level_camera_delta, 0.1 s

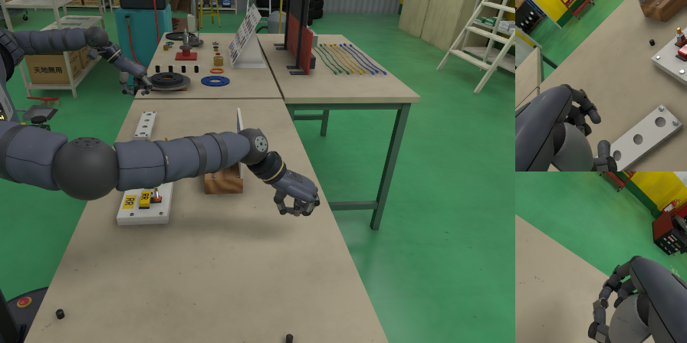R 112 553 708, 6 100 1, 100 -6 6, 3, tips 18 33 106, 18 58 108, 7 45 62, -10 42 56, -22 42 51. L -399 498 1286, 5 100 0, -100 5 2, 14, tips 17 -27 106, 18 -67 108, 7 -44 74, -10 -40 66, -21 -39 60. Base. Camera 621, 2 52 85, 100 -3 0

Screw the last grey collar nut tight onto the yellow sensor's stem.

R493497502500500500497t500505498i501493496m500500500r500499501l500500500 L500500500500500500499t500500500i499500500m500500500l500500500 B500500500
